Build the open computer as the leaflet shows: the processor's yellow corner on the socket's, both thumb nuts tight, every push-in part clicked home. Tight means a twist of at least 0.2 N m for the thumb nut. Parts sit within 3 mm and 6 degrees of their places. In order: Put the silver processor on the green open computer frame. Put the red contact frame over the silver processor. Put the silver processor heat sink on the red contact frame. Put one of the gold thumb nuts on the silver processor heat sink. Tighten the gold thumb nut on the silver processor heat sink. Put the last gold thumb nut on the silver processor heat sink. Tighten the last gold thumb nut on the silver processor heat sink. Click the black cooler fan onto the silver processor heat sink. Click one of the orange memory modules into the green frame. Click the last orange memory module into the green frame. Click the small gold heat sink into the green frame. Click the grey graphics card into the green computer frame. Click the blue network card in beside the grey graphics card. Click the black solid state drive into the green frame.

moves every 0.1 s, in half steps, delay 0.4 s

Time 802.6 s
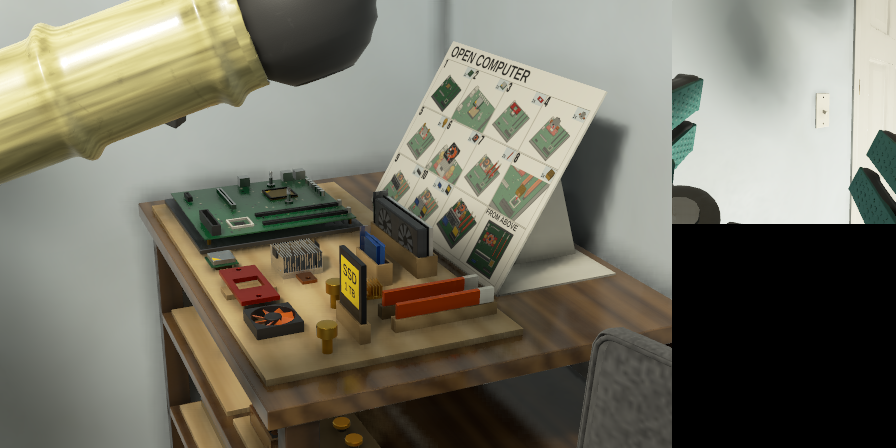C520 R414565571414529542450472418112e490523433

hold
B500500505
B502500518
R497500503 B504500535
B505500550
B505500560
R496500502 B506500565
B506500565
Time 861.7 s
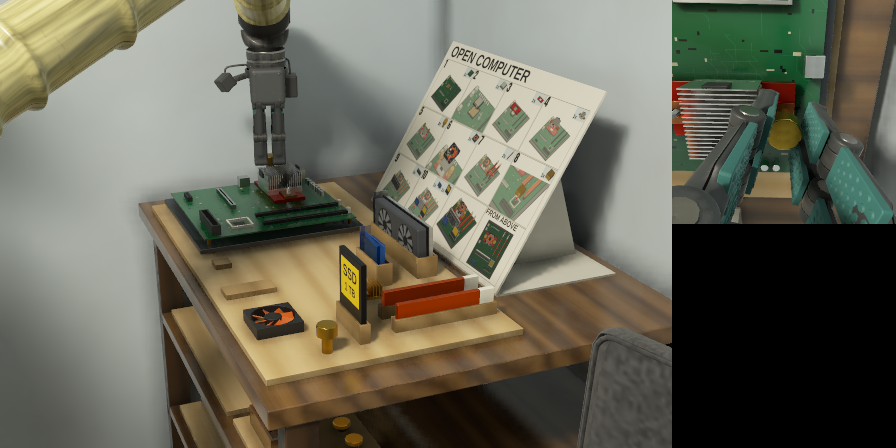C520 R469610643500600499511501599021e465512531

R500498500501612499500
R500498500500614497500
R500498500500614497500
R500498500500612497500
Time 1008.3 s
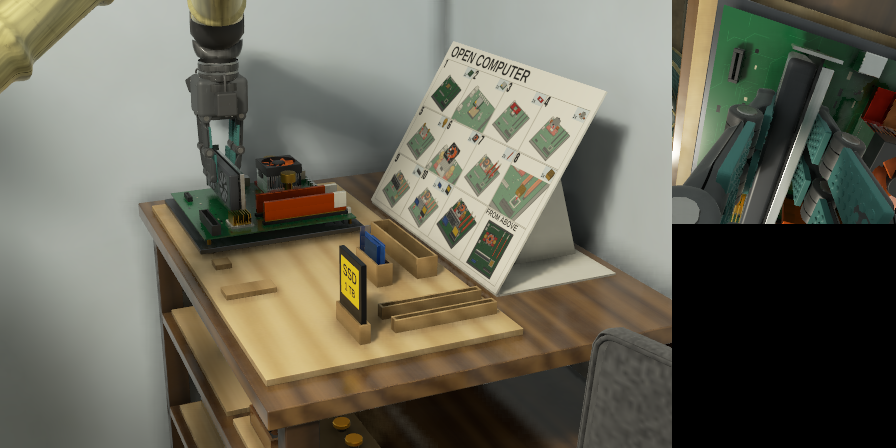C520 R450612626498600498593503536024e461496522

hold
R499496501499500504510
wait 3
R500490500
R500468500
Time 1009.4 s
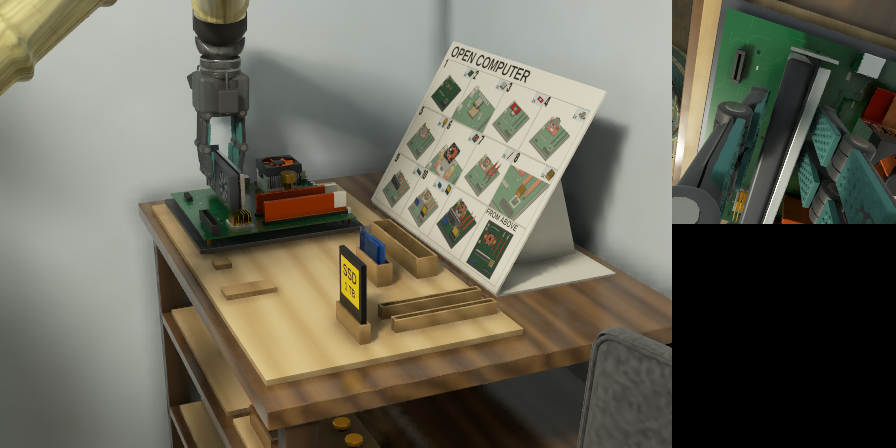C520 R450610626496600498593505536034e462496522

R570494423501498499500e547486427
R578504414e547490421
R577508413499500499500e543494422
R577508413e542494424
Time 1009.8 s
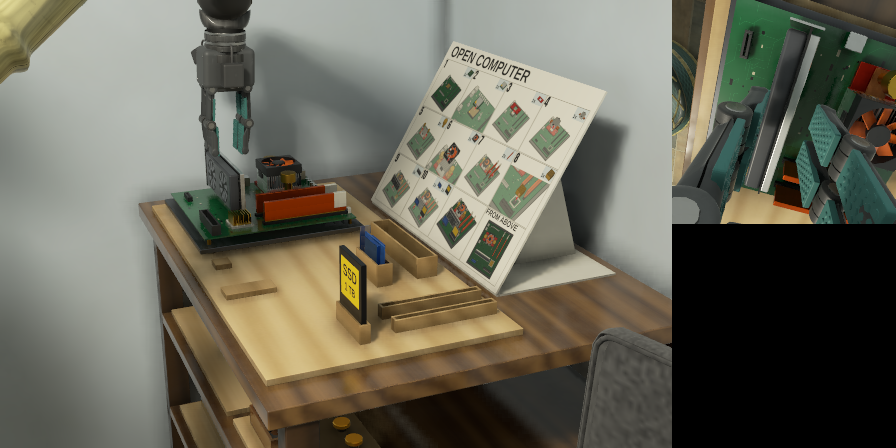C520 R455599621496600498593504536034e462491516

R577510413e540496422
R578510412e537500420
R577508413e536504418
R577508413500500497500e533506418
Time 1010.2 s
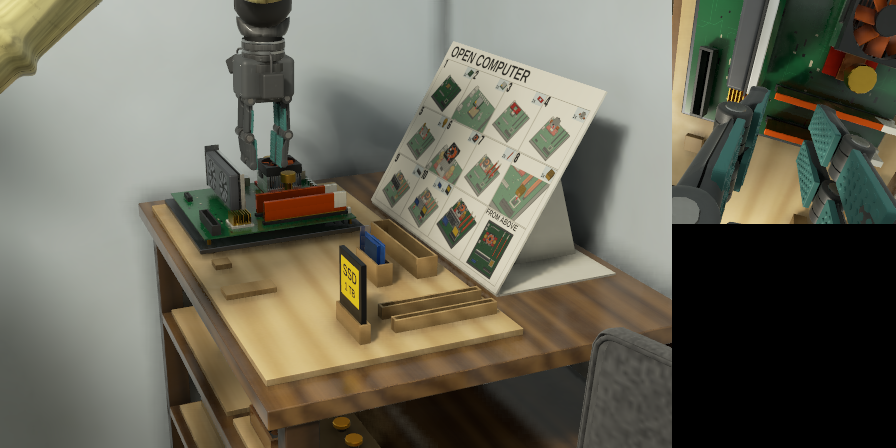C520 R473601600497600499593503537034e474488494

R578510414
R575510414
R567510423
R558512436e521514443
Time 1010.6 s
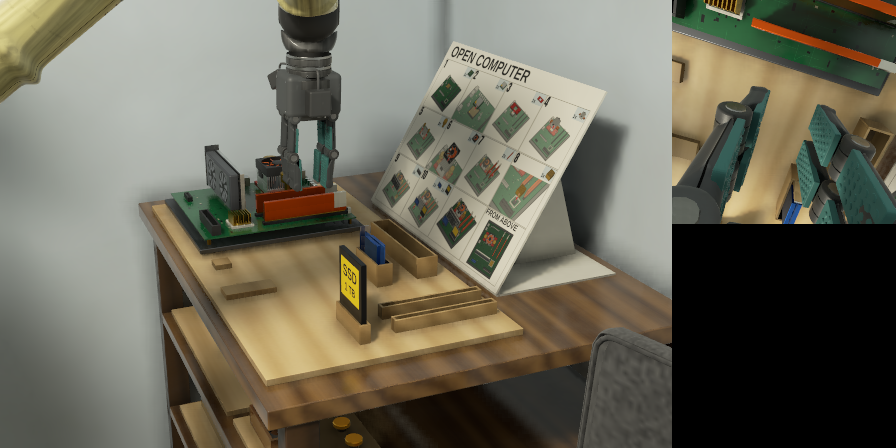C520 R491603581497600499593503537034e483489476

R541518454499500499500e519516460
R526524470
R511518486
R503508497
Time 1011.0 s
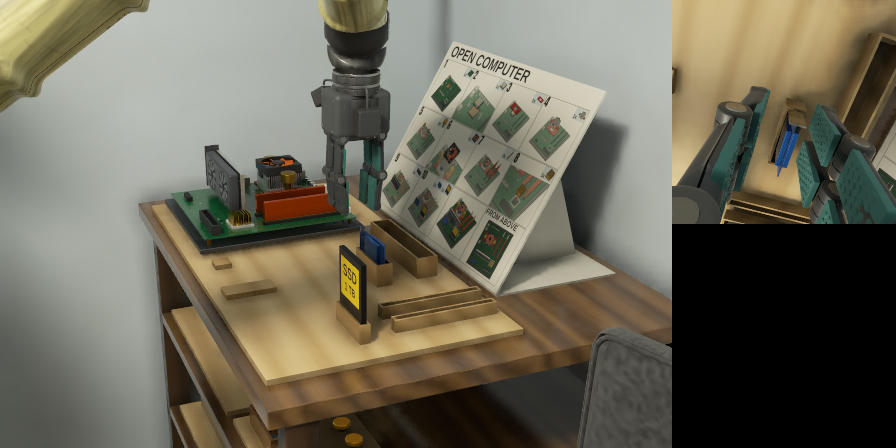C520 R504605566498600500593502537034e487490464

R500500500
hold
hold
R497506500500500497493
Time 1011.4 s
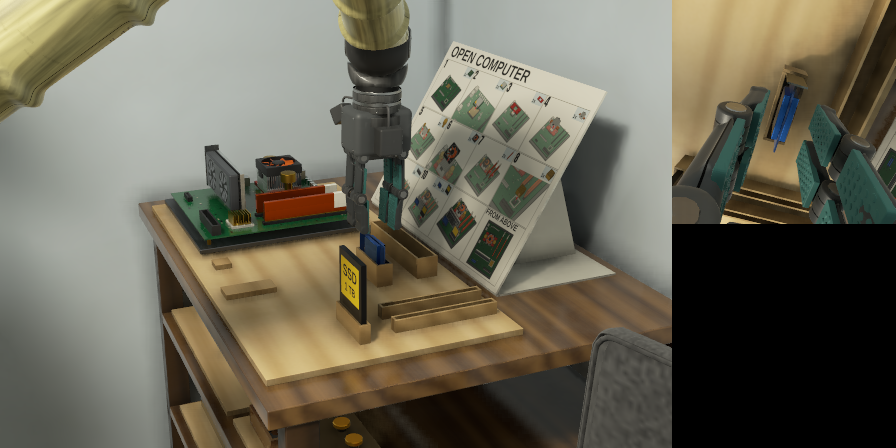C520 R509609560498600499593502537034e490493458

R497512500501500496500
R497514500
R497516500
R499520501
R500524500
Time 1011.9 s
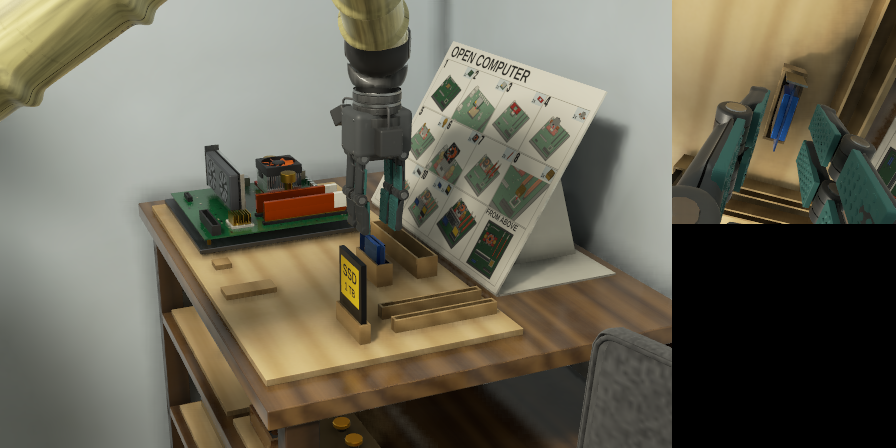C520 R509610560499600499593501537034e489493458

R500524500
R499522499
R500514500
hold
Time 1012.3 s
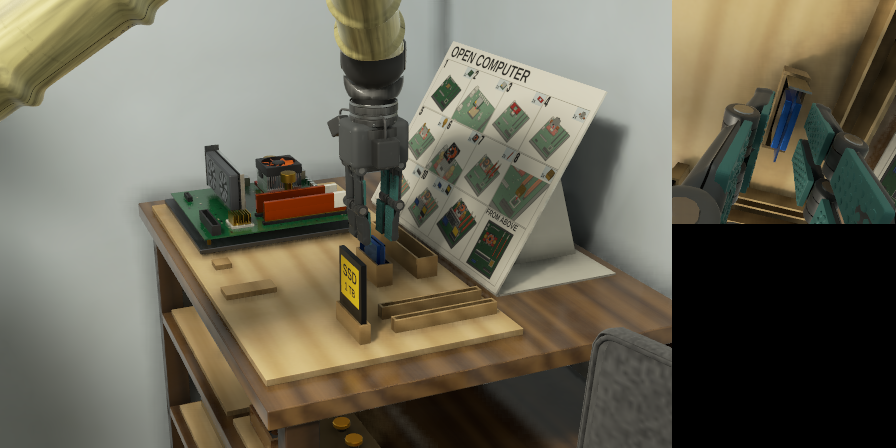C520 R509614560500600500593500537027e490494460

hold
R497498500
hold
hold
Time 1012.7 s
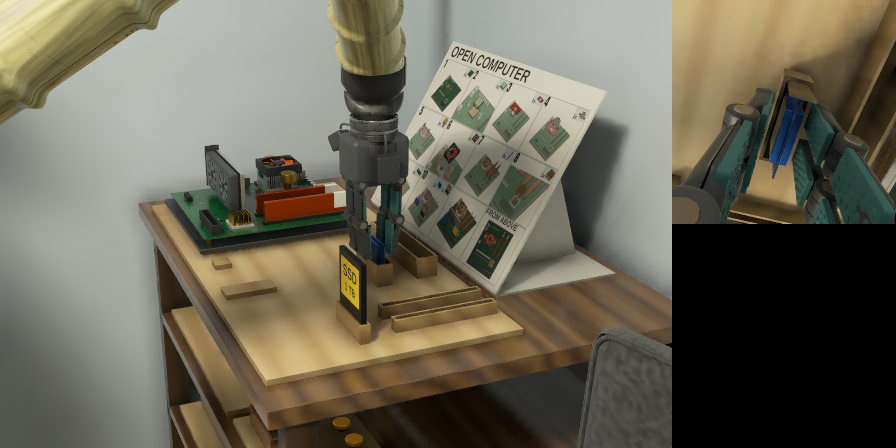C520 R509618560500600500593500537027e491495461

R500500500500500500473
hold
hold
hold
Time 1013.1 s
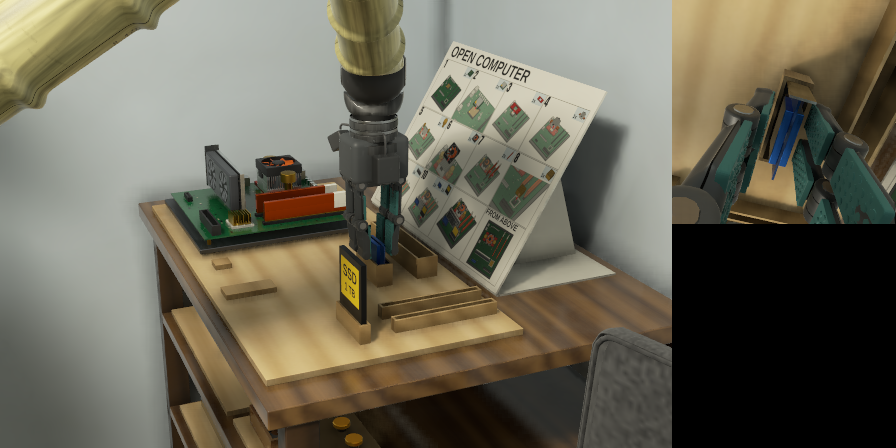C520 R509618560500600500593500537027e490495461

hold
hold
hold
hold
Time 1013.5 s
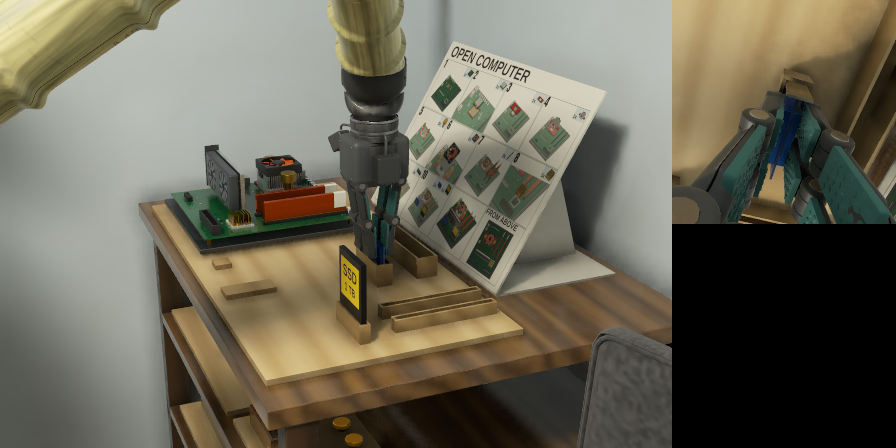C520 R509618560500600500593500537012e491495461

R499490501
R499476501500498500500e498494487
R499460501e495490482
R499450499e491484480
R488446510e486478492
R467446529e481474512
R446452551e474472536
R427462569e469472556
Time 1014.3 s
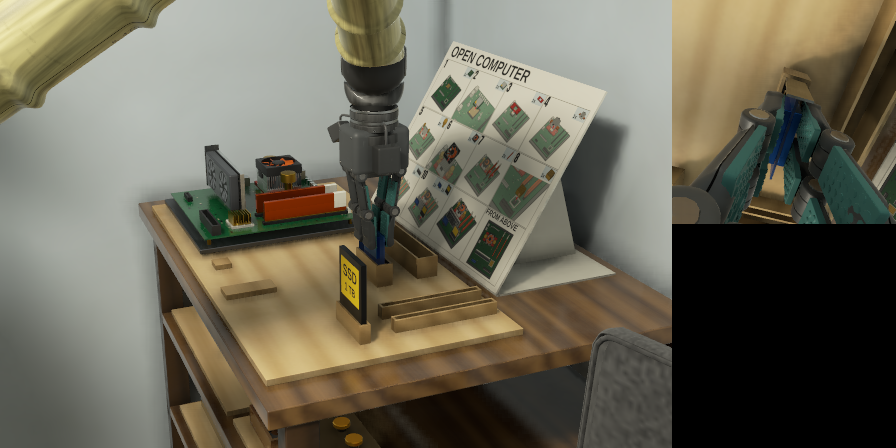C520 R509614560500600500593500537012e490494459

R416472577e466476567
R413476577e467480570
R414476576e465482569
R414476579e462484569
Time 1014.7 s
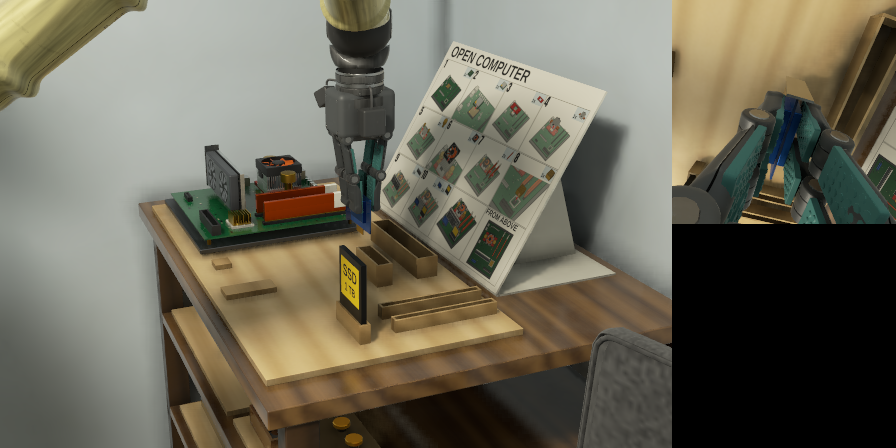C520 R501601567500600500593500537012e484487465

R414476579e461486570
R414476579e459488569
R414478579e457490569
R413480577e455494571
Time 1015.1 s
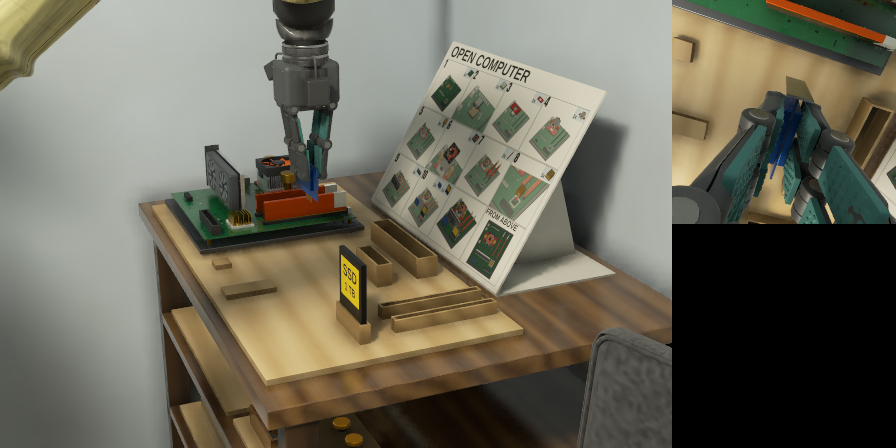C520 R482596584500600499593500537012e476482481

R413484577501502499500e452498571
R413492577e453504573
R414510576
R419530574
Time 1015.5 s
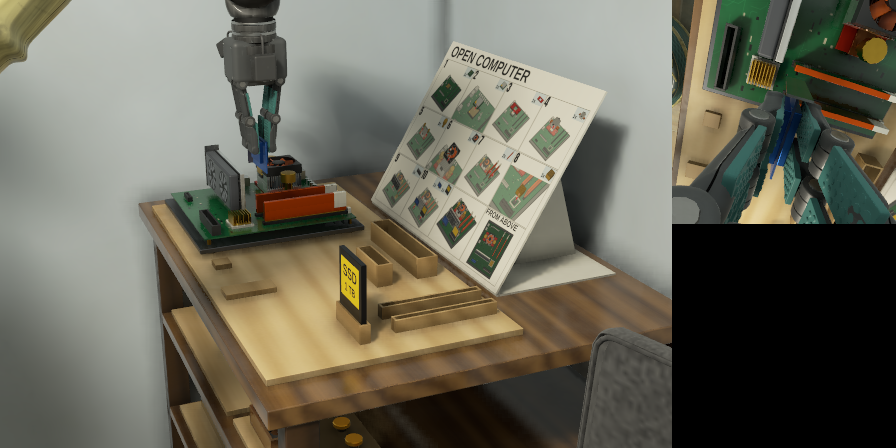C520 R466592599500600499593500537012e469481493

R432550563
R454566542
R475568523e495536540
R490558507
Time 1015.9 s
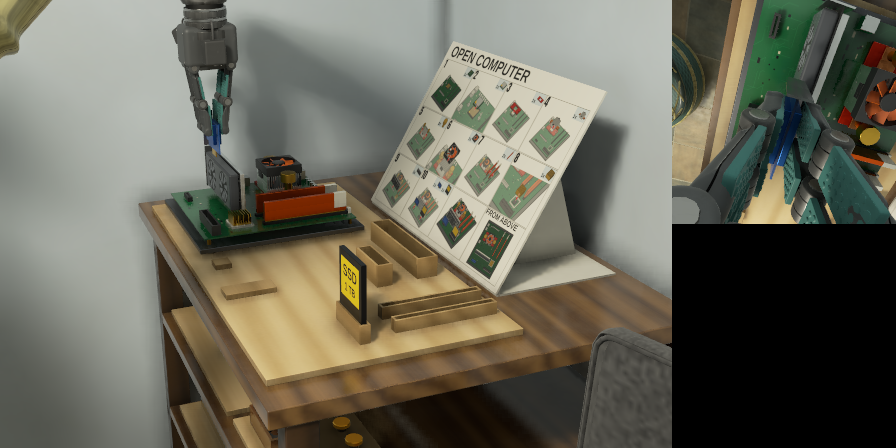C520 R447591616501600499593499536012e458481509

R499538501
R500516500
hold
hold
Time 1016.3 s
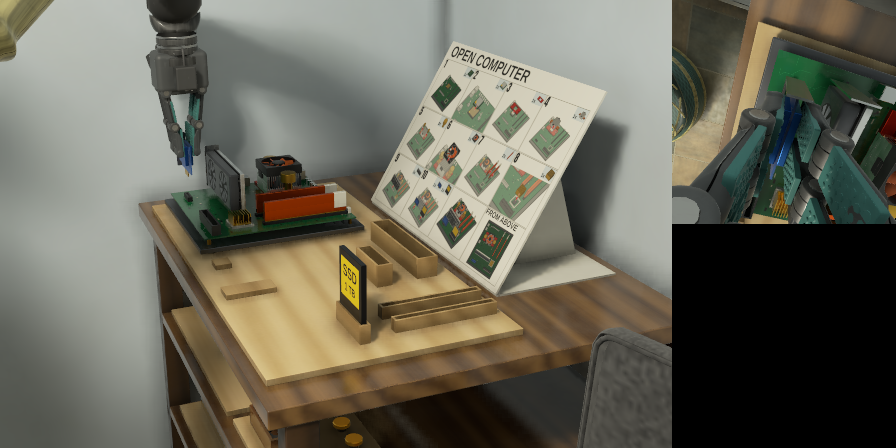C520 R436603627501600499593499537012e452488523

hold
R500500500
R501502499499500501500
R501506499
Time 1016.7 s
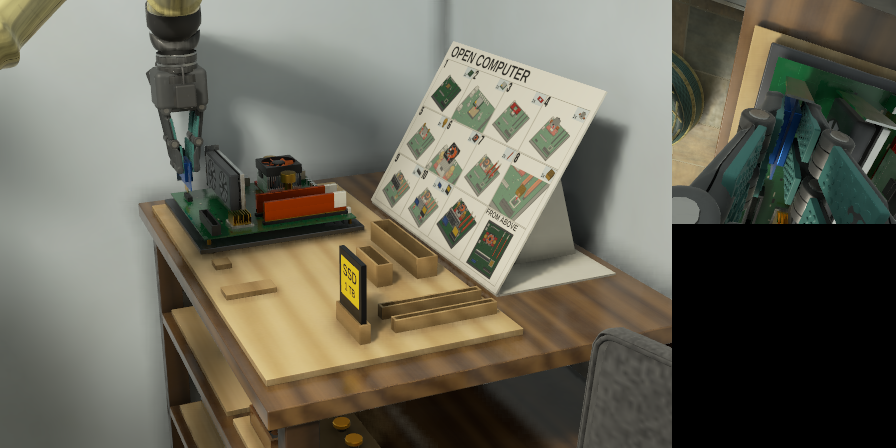C520 R436608627501600500593499537012e452490525

R501510501
R500510500
R500510500
R500510500
R499512499
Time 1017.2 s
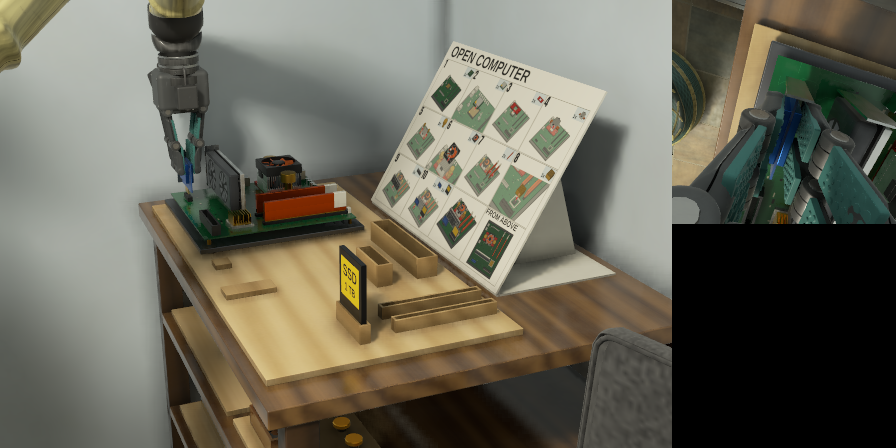C520 R436609627500600499593500537012e453491525

R499512499
R499514499
R500518500
R500524500
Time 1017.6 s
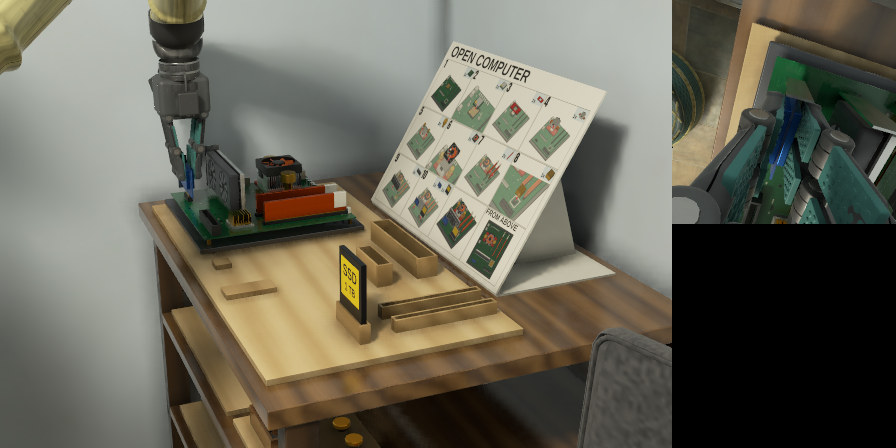C520 R436612627500600499593500536012e453492526

R499526499
R500500500
hold
hold
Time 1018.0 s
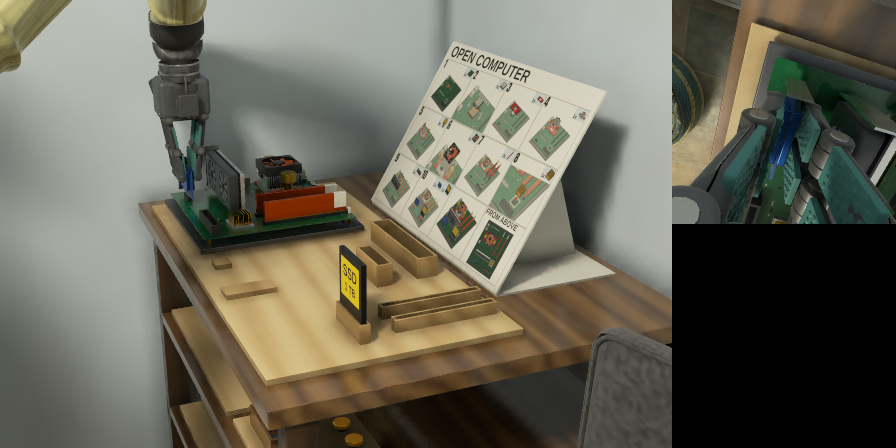C520 R436612627500600500593500536012e453492526

hold
hold
hold
R499498499
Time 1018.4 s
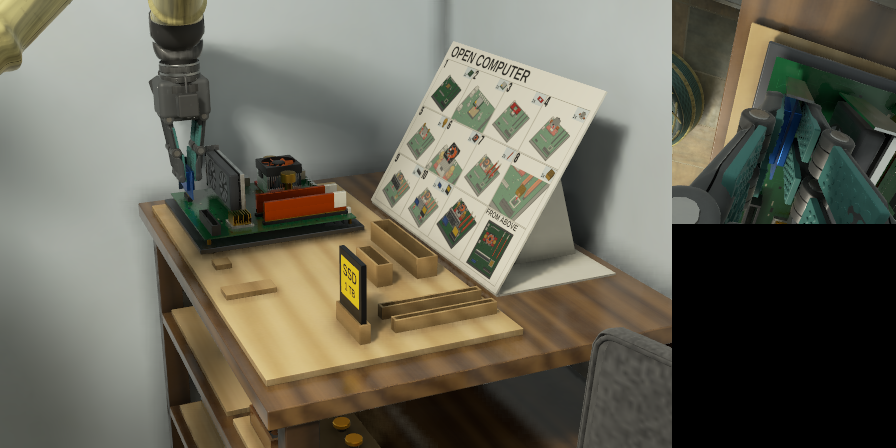C520 R436612627500600500593500536012e452492526

R499496499
hold
hold
R499498499
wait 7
R500500500500500500511
hold
hold
hold
R499494499
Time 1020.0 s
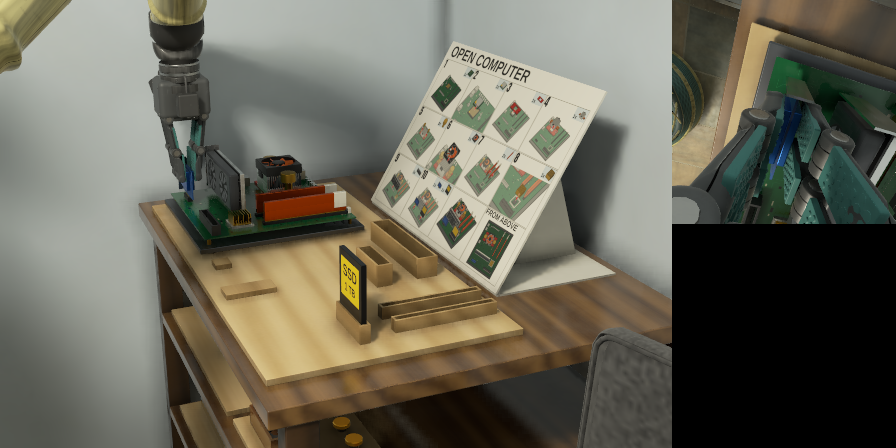C520 R436612627500600500593500537015e452492526

R499472499
R501450496500498500500
R514438477
R530440451
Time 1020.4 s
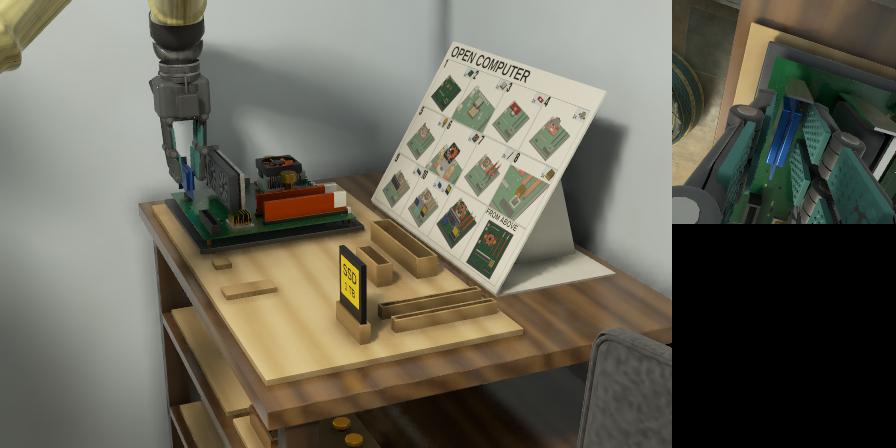C520 R436612627500600499593500536024e452492526

R546460422e537464423
R560482402e548472411
R566494395e548476405
R565496394e544478404
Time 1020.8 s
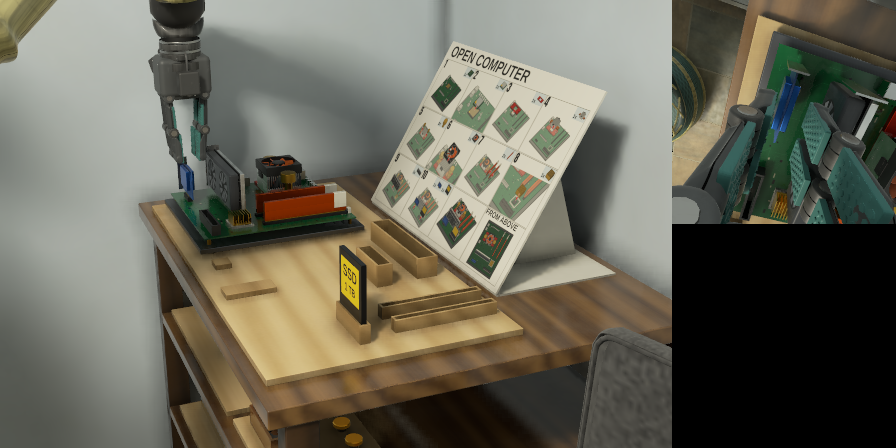C520 R439600622500600500593500537024e454485518

R562496394e541482404
R564498395e538486404
R565498394e535490401
R565498394e534492397
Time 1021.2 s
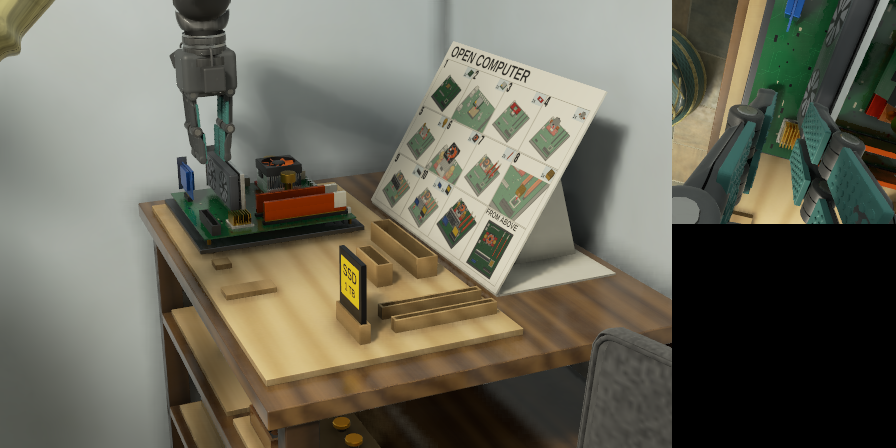C520 R451598602500600500593500537024e461480502

R565496394e530496396
R565496394e525500395
R564498395e524506393
R565498394e522510392
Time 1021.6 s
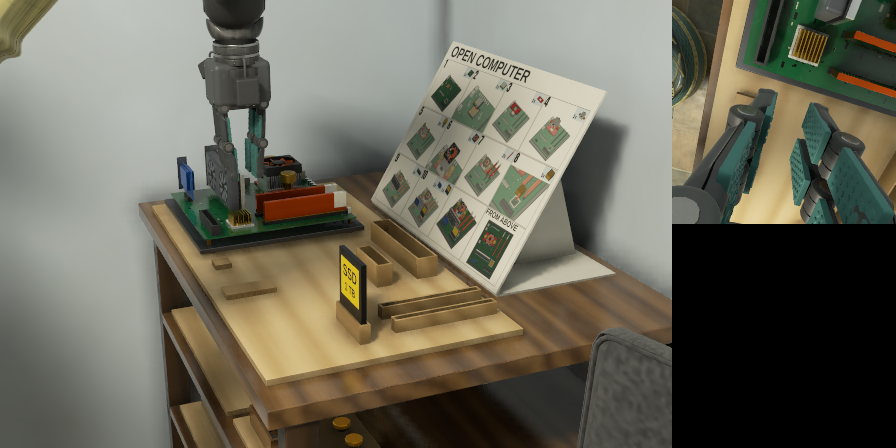C520 R467597576500600500593500537023e472476474

R565498394e518512391
R565498394e514516389
R564496395e508522389
R561498398497502500500e504524394
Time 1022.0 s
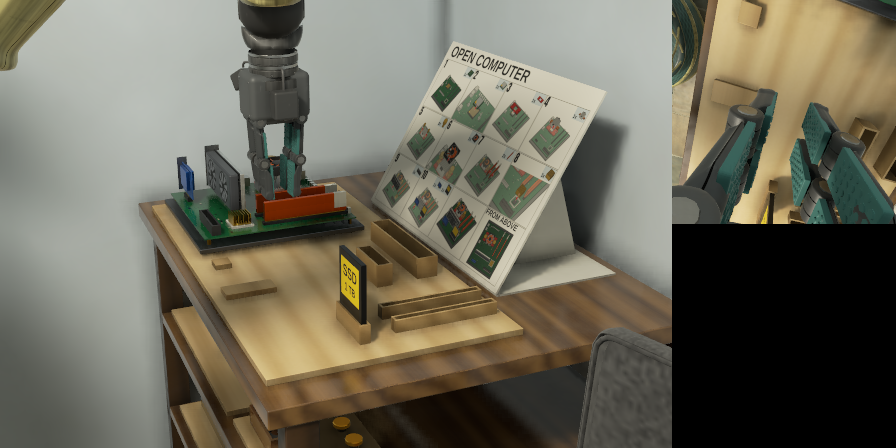C520 R480596553500600500593500537024e478477450

R554502411e503524409
R543508428e502522431
R531514452e503516459
R518518473e502510483
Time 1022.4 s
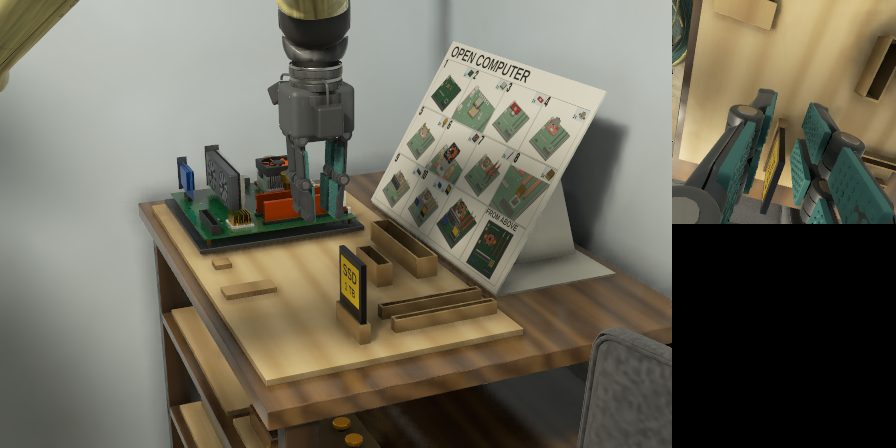C520 R494596530499600501593500537023e480483425

R508512488e501504499
hold
hold
R499502501
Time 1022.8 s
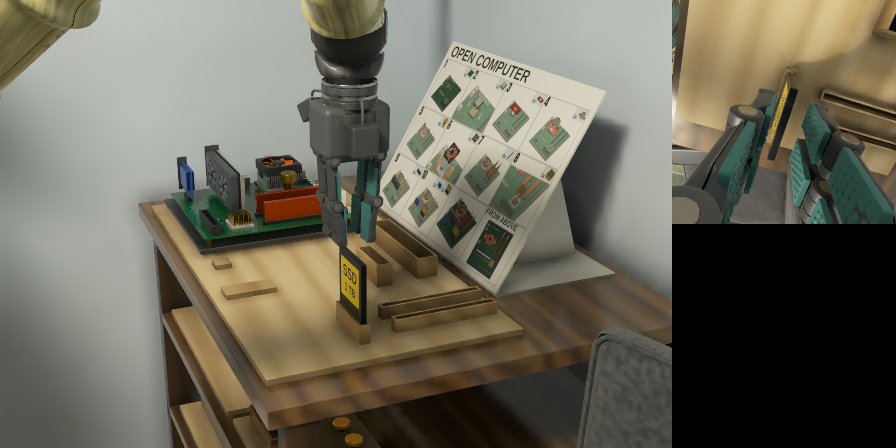C520 R501598519499600500593501537024e481487414

R497512500500500497500
R497524497
R499528499
R500528500
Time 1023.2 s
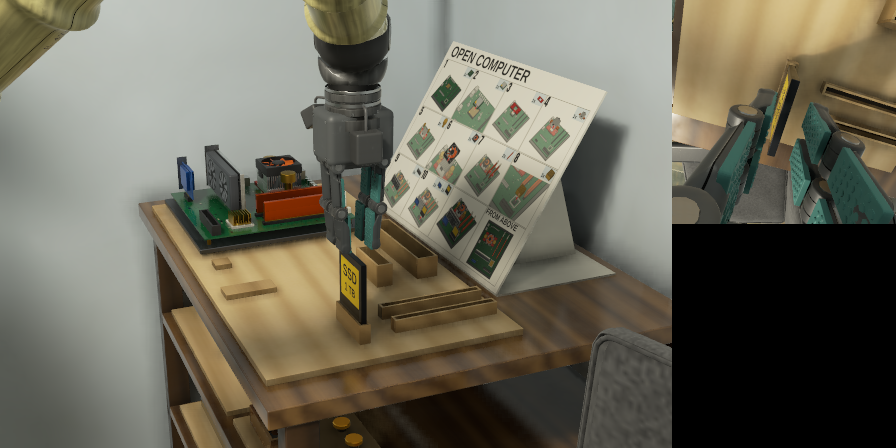C520 R501600518500600499593501537024e481487414

R499530501
R497530500e512512508
R497528500e513512507
R500526500e509510508
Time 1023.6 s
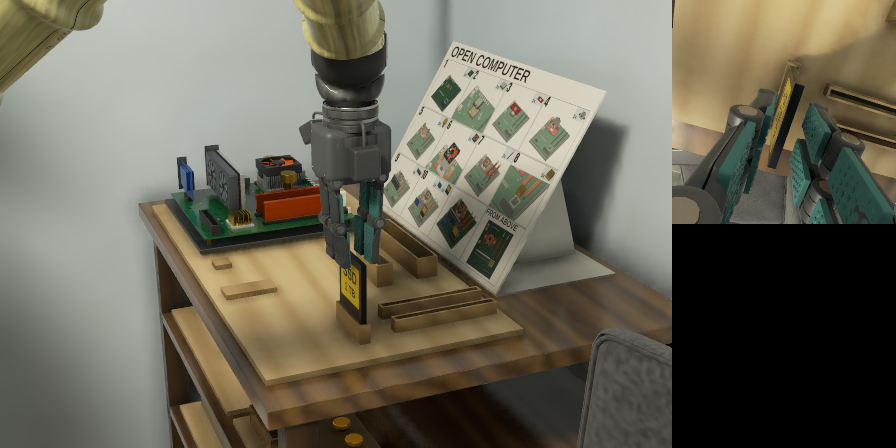C520 R501605518501600499593500537024e482488416

R500516500
hold
hold
hold
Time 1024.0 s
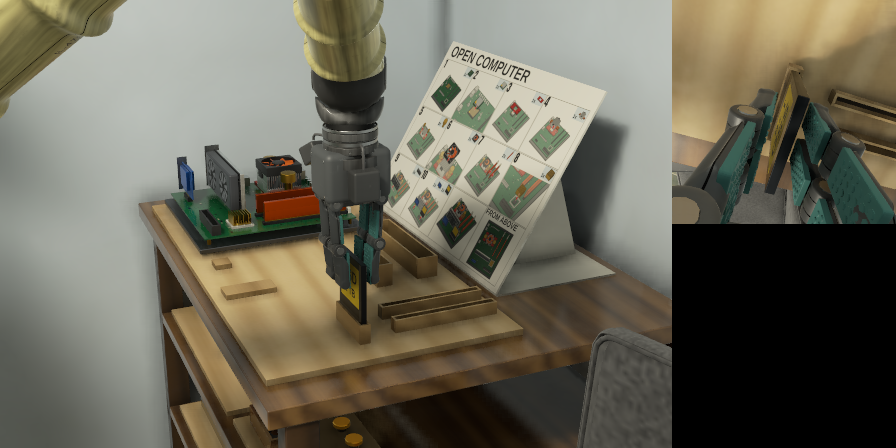C520 R501611518501600499593500537023e484489418

R499500501500502500477
hold
hold
hold
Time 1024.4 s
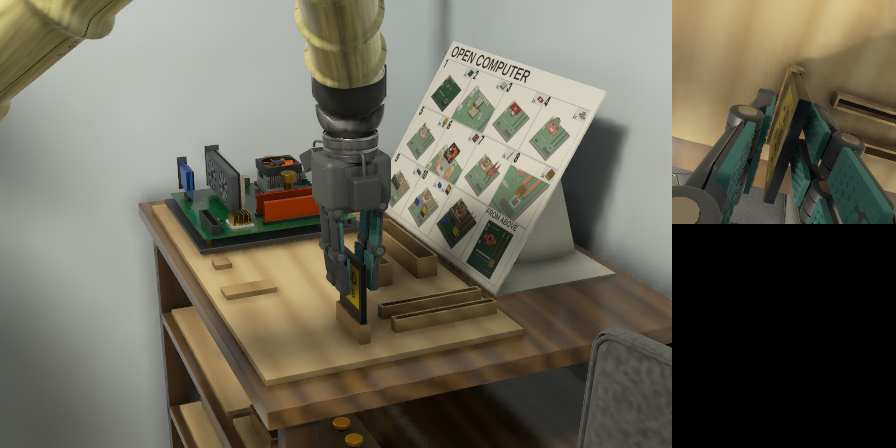C520 R501612518501600500593500537024e484490419

hold
hold
R500496500
R500480500
